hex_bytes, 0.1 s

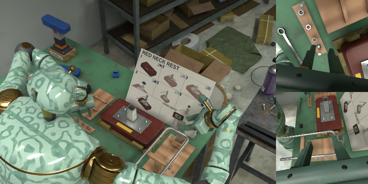R 173 1037 827, -63 67 39, 54 1 84, 47. L -279 1218 1029, 2 100 9, 96 -5 28, 30. Base. Camera 1298, -1 72 70, 100 2 0

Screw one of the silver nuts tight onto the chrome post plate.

80080080080080080093C8227CD84481F7BC7A1B96800800800
